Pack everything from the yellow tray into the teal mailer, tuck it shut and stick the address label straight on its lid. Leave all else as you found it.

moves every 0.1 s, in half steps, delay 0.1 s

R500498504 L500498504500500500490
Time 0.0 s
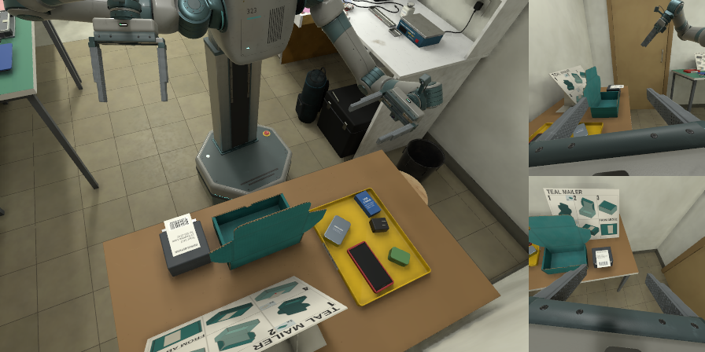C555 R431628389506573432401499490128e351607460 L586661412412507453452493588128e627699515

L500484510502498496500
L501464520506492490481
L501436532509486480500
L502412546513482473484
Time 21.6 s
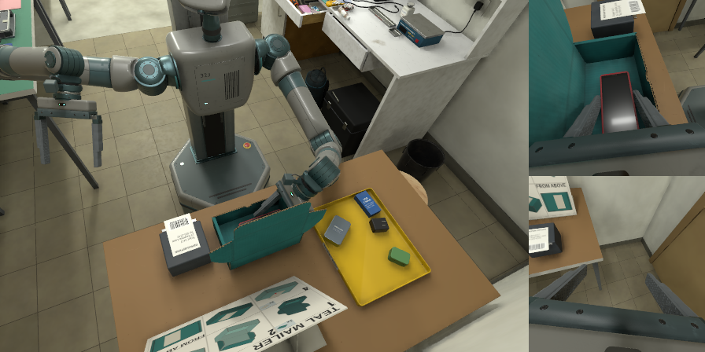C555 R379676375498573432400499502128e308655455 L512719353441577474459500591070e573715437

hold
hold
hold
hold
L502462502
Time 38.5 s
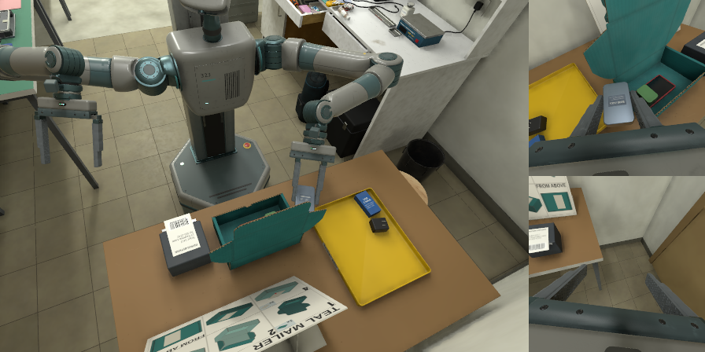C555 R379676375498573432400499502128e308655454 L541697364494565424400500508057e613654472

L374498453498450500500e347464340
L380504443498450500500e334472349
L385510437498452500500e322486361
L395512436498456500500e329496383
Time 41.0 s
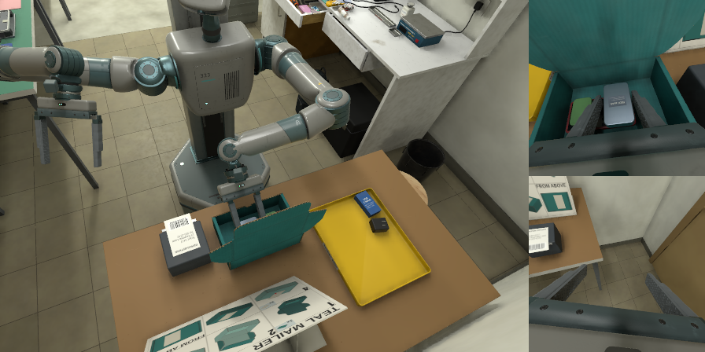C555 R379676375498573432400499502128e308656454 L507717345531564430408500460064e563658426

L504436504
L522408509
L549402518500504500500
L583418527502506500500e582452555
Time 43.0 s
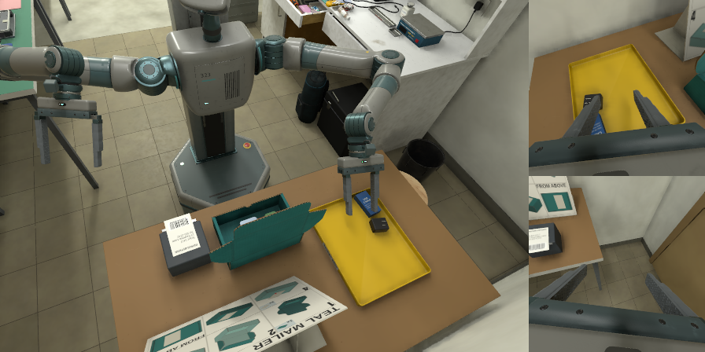C555 R379676375498573432400499502128e308656454 L593705361513570430402500482072e620659484

L602510498502508500500
L566504497
L536502501
hold
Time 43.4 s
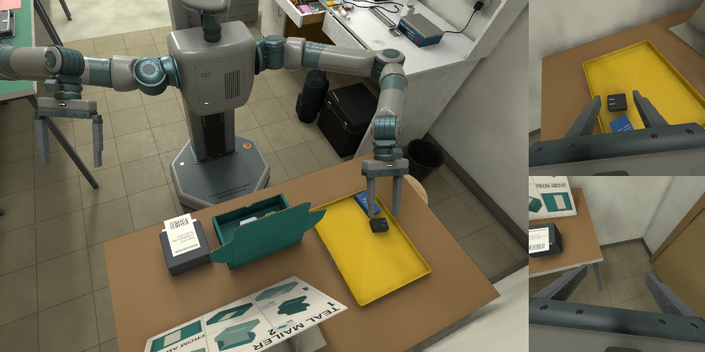C555 R379676375498573432400499502128e308655455 L608707360510571430401500486069e622662489

hold
hold
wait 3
L498518496498502500496
L498536490498502500495
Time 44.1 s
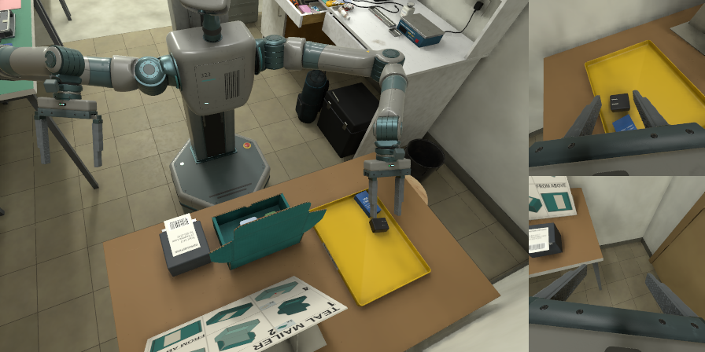C555 R379676375498573432400499502128e308655455 L609707360510571430401500486069e622662490

L497550486
L499548484
L500544488
L500536490500500500500
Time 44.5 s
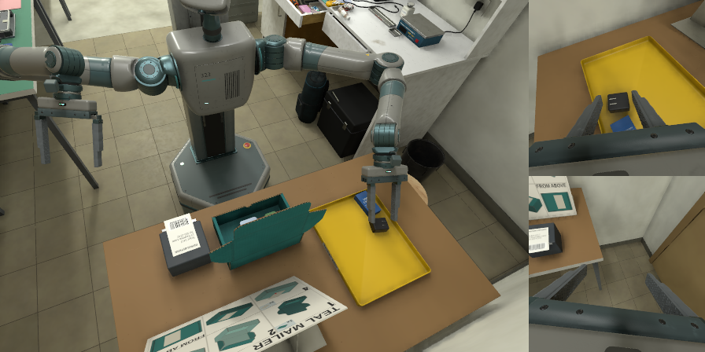C555 R379676375498573432400499502128e308655454 L609713358509570430401500487064e622665488

L500526494
hold
hold
L500500502500500500473
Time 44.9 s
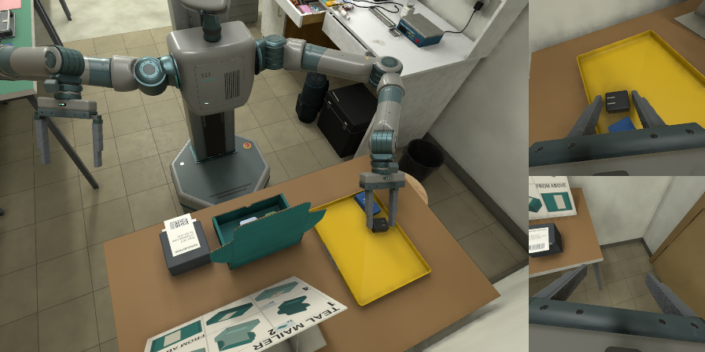C555 R379676375498573432400499502128e308655455 L609718356509571430401500487064e622668487

hold
hold
hold
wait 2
L496470502e498482500
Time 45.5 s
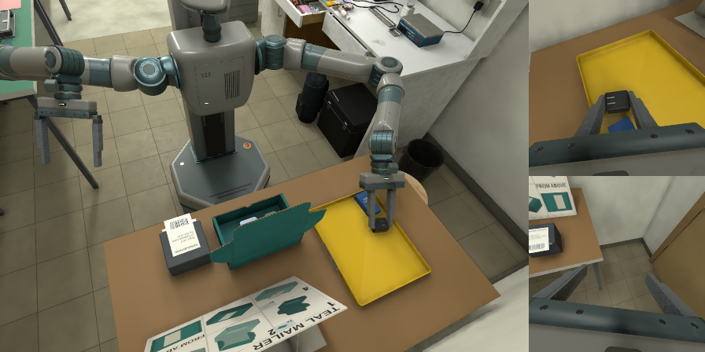C555 R379676375498573432400499502128e308655455 L609719356509571430401500487049e622668487

L486442505500502500500e496466500
L452420510500514500500
L417418519500528500500
L385428525500538500500
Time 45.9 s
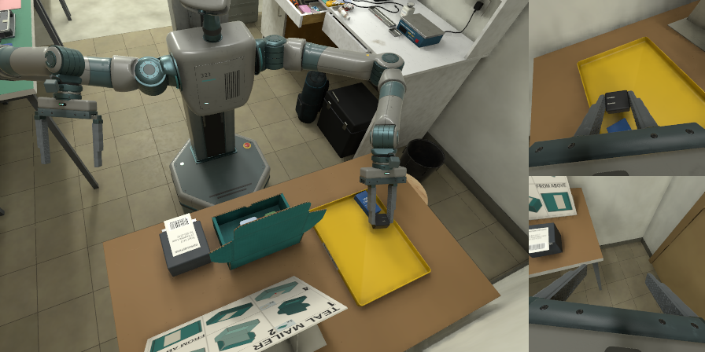C555 R379676375498573432400499502128e308655455 L605711357507571430400500490049e622664487

L371436527500542500500
L363446526500544500500
L357452524500544500500e489476482
L353460518500546502500
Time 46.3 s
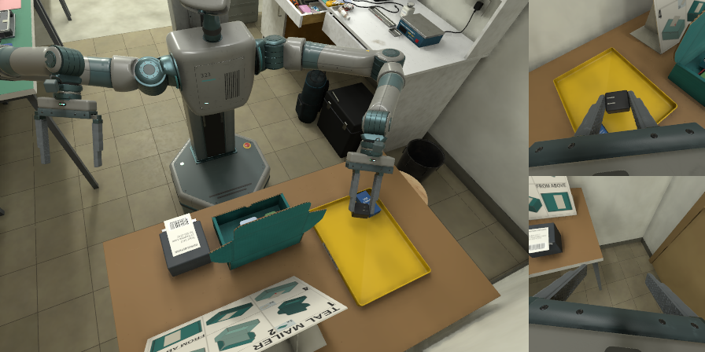C555 R379676375498573432400499502128e308656454 L585701360491571430401501513049e621660487

L350466514500546502500
L350476506500546502500
L350484500500546500500
L352492494500544500500e465498429
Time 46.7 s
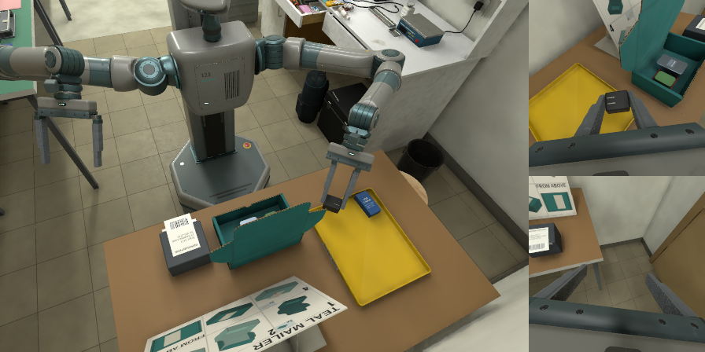C555 R379676375498573432400499502128e308655454 L561696362474571434407500537049e619657482

L351496490500544500500e461500426
L351498486500544502500e452504416
L353500480498544502500e446510410
L355502474498544502500
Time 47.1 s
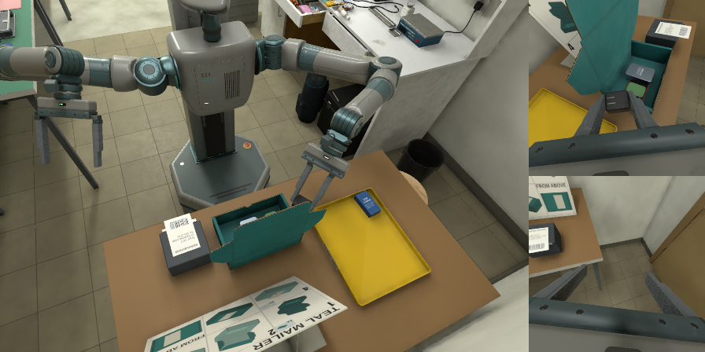C555 R379676375498573432400499502128e308656454 L538696359459571443419500558049e613657470

L357504470498544500500
L358504466500544500500
L360506462500544500500
L364508458500542502500
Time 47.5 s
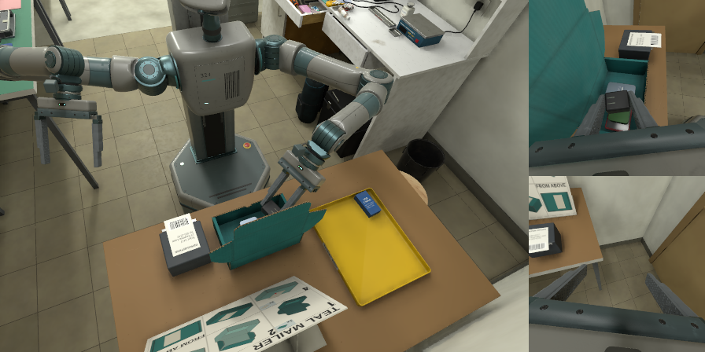C555 R379676375498573432400499502128e308655454 L515697354446571455435500576049e602659455

L368510457498542502500
L384506463498536502500
L405506470498530500500
L439502482498520500500
